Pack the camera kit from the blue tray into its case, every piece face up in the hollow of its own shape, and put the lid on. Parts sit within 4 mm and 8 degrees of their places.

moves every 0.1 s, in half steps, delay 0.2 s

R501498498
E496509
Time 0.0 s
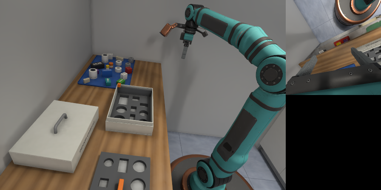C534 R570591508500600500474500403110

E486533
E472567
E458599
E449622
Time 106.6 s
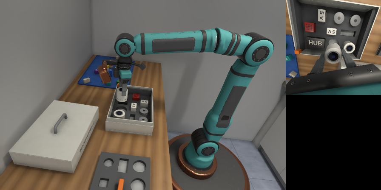C534 R487622435500600500531500405053

R502570501
R502554501
R502544501
R502536501
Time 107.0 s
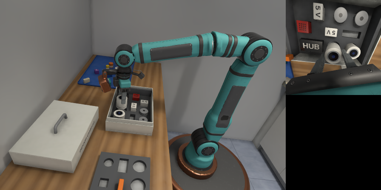C534 R487634435500600500531500405053

R502530501
R502518501
hold
hold
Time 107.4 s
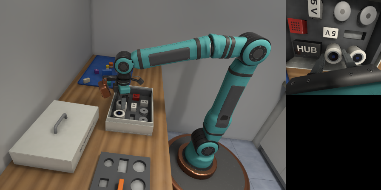C534 R487641435500600500531500405053

R504500499500502500510
R503500499500502500506
hold
R502498501
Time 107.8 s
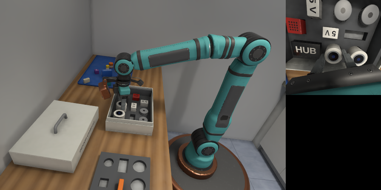C534 R487642435500600500530500405060

R502494501
R502484501
R501470503
R500448508
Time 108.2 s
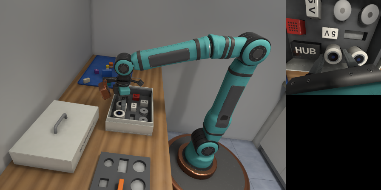C534 R487641435500600500530500405059

R495432522
R484428552
R472438583500500500477
R461454609
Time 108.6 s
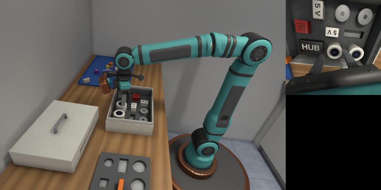C534 R486632438500600500530500405059

R455470622
R456482629
R454490632
R454494632
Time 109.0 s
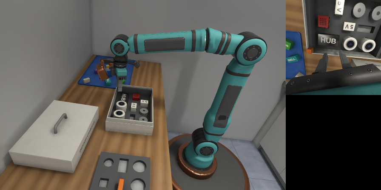C534 R479626457500600500530499405036

R454496632
R454498632
R454498632
R454498632
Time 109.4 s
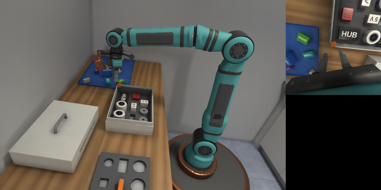C534 R471625478500600499530499405036

R454498632
R454500632
R454502632
R454506632
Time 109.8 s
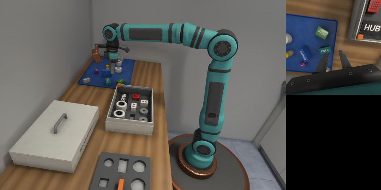C534 R463625500500600499530499405036

R456510629
R460520613
R466528594
R479532560
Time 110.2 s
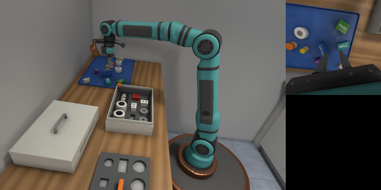C534 R455628524500600499530499405036

R490530531
hold
R500508500
R501502498
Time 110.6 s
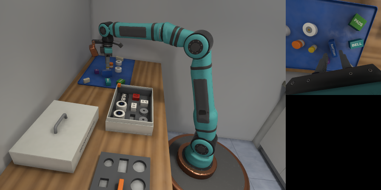C534 R453632529500600500530500405036

hold
hold
hold
hold
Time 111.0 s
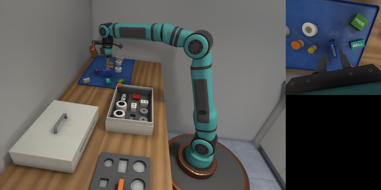C534 R453633529500600500530500405036

hold
R501496496
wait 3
R499510497500502500500
R499522497
R499534497
R499536498
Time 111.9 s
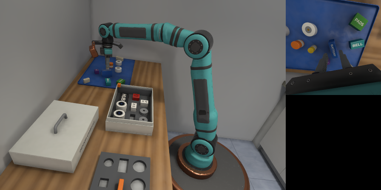C534 R452634529500600500529500404036

R501534498
R501530498
R502526499
R502522499
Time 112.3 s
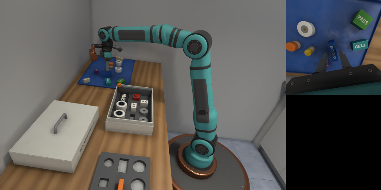C534 R452640529500600500529500404036

hold
hold
R501500498
R501498498500500500483
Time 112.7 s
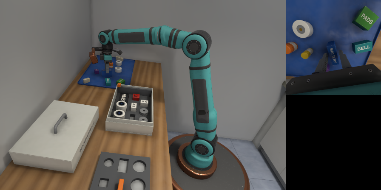C534 R452644529500600500529500404036

hold
hold
hold
R501496498501500502493
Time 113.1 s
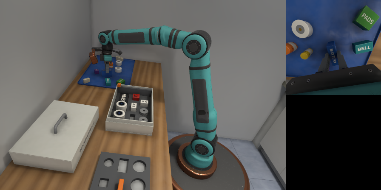C534 R452644529500600500529500404023

R501496498502500501504
hold
R501498498500500500500
hold
hold
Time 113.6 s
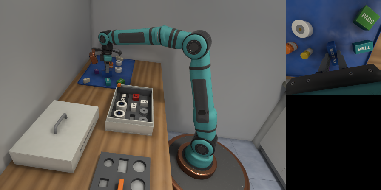C534 R452644529500600500529500404023

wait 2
R502482499
R503466497
R504432493500494500500
R508408486500488500500
R514386469500478500500
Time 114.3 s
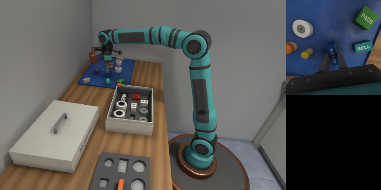C534 R452641529500600500529500404023

R524380447500468500500
R535390421500462500500
R545408399500460500500
R552434385500460500500
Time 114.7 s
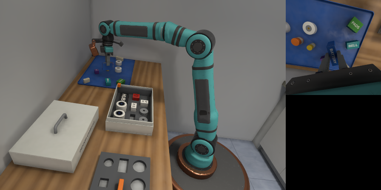C534 R455624524500600500542500409023

R557456376500460500500
R560476370500460500500
R561488366498460499500
R561494366498458499500
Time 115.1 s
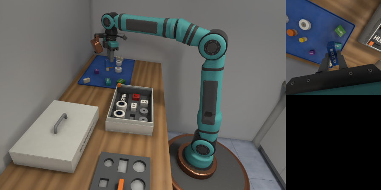C534 R464613503500600501564501423023

R562498366499458499500
R561498367500460500500
R563498366498460501500
R562498366498460501500
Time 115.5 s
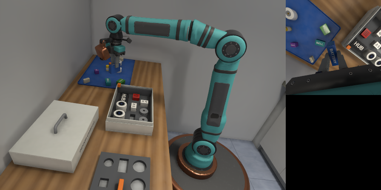C534 R474613480500600501580500440023

R561498368497460499500
R562498367499460498500
R560498366499460498500
R562498366498460501500
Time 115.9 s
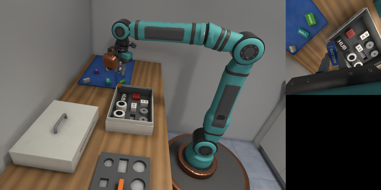C534 R482613461500600501590501457023

R562500366498458501500
R560504367498460501500
R559510371498462499500
R554518381498472498500
